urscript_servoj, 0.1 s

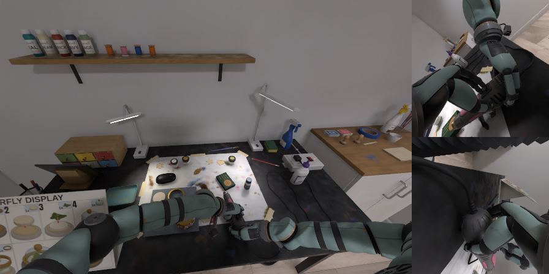R joints 9 70 -61 111 -23 -4 13, 319 -252 29, 66 1 -75, -2 100 -1, 50, tips 13 8 104, 17 70 105, 4 72 105. L joints 66 1 -87 66 82 -30 -7, 342 -229 81, 0 -17 -98, -1 98 -17, 30, tips 13 -18 105, 18 -61 105, 4 -61 105. Torso joints 317. Base. Camera 107 -28 711, 76 -24 -61, -29 -96 1
servoj([0.1555, 1.2141, -1.0625, 1.9450, -0.4018, -0.0612, 0.2200]) # right
rq_move(96) # right
set_thumb([0.013, 0.008, 0.104]) # right
set_index([0.017, 0.070, 0.105]) # right
set_middle([0.004, 0.072, 0.105]) # right
servoj([1.1434, 0.0108, -1.5145, 1.1564, 1.4345, -0.5194, -0.1201]) # left
rq_move(160) # left
set_thumb([0.013, -0.018, 0.105]) # left
set_index([0.018, -0.061, 0.105]) # left
set_middle([0.004, -0.061, 0.105]) # left
set_torso([0.317])
set_base([0.000, 0.000, 0.0000])

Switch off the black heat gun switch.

servoj([0.1558, 1.2157, -1.0632, 1.9481, -0.4008, -0.0654, 0.2206]) # right
rq_move(142) # right
set_thumb([0.015, 0.043, 0.094]) # right
set_index([0.017, 0.046, 0.100]) # right
set_middle([0.004, 0.058, 0.102]) # right
servoj([1.1547, 0.0337, -1.5126, 1.1982, 1.4131, -0.5313, -0.0767]) # left
rq_move(161) # left
set_thumb([0.013, -0.018, 0.104]) # left
set_middle([0.004, -0.060, 0.106]) # left
set_base([0.000, 0.000, 0.0001])
